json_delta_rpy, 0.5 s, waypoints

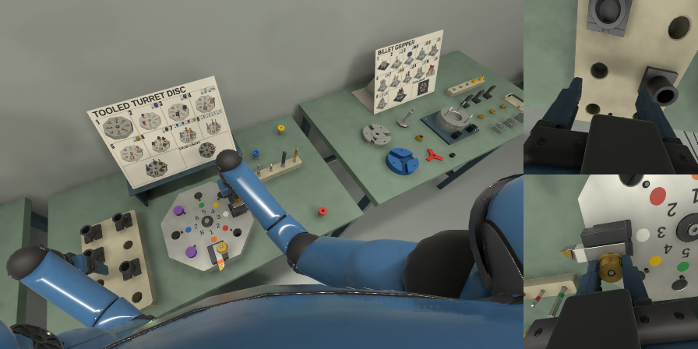R 488 3 948, 0 0 -100, -26 97 0, 31. L 314 488 932, 0 0 -100, 25 -97 0, 74. Base. Head -11 58. Camera 98 -14 1718, 52 -10 -85, -20 -98 0

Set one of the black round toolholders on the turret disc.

{"right": {"position": {"x": 0.1, "y": 0.2, "z": -0.3}, "rotation": {"roll": 0.0, "pitch": 0.0, "yaw": -50.2}, "grip": 0.21}, "head": {"pan": 0.1, "tilt": 0.0}}
